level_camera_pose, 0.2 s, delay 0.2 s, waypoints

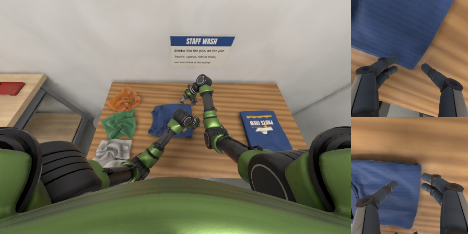R 96 759 500, -3 100 0, 99 3 14, 50, tips 0 -34 146, 12 33 147, -12 33 147. L 96 756 286, -3 100 -1, 95 3 30, 49, tips 0 34 146, 12 -33 147, -12 -33 147. Base. Head 0 63. Camera 1663, 0 89 45, 100 0 0
R524690375497600500599503514050t500500500i500500500m500500500 L524689321497600499595503530049t500500500i500500500m500500500 B500500500 E500500

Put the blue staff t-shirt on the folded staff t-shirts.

R529696373490599499599510507050t500502500 L529695324490600498597510520050t500499500 B500501500
